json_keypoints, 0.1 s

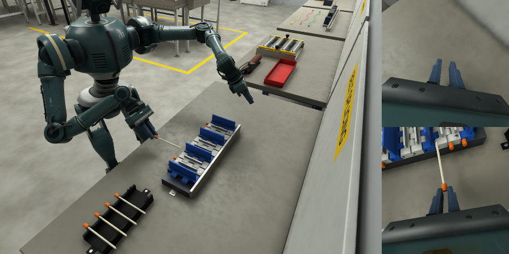R 466 -49 68, 63 17 -76, 26 -97 0, 11. L 643 373 149, 44 43 -79, 70 -71 1, 18. Base. Camera 1109 -450 707, -56 54 -62, 69 73 1
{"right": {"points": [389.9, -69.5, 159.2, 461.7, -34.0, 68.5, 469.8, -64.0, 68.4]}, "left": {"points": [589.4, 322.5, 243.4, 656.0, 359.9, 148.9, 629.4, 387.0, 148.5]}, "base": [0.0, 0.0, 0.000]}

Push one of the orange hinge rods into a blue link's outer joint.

{"right": {"points": [391.5, -68.4, 147.1, 464.7, -38.1, 56.5, 469.9, -57.4, 56.4]}, "left": {"points": [589.4, 322.5, 243.4, 656.0, 359.9, 148.9, 629.3, 387.1, 148.5]}, "base": [0.1, 0.0, 0.000]}
